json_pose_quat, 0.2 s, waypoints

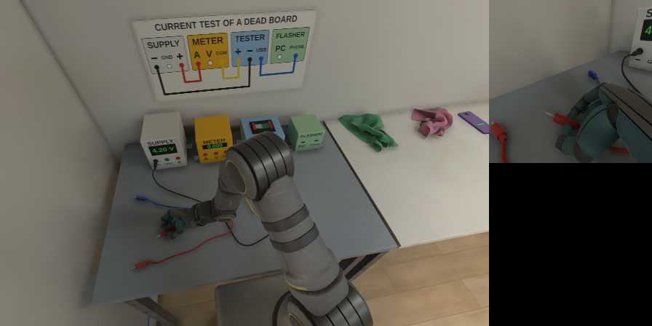R 365 323 18, -40 65 -65, 85 53 -1, 1, tips 14 29 90, 16 47 91, 6 36 55. Base. Camera 17 145 700, 64 -12 -75, -18 -98 0
{"arm": {"position": [0.365, 0.323, 0.018], "rotation": [0.369, -0.443, -0.792, -0.203], "gripper": 0.001, "thumb": [0.014, 0.029, 0.090], "index": [0.016, 0.047, 0.091], "middle": [0.006, 0.036, 0.055]}, "base": [0.000, 0.000, 0.000]}

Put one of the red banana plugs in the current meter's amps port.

{"arm": {"position": [0.386, 0.320, 0.050], "rotation": [0.345, -0.519, -0.749, -0.224], "gripper": 0.000, "thumb": [0.016, 0.038, 0.085], "index": [0.018, 0.038, 0.086], "middle": [0.006, 0.037, 0.053]}}
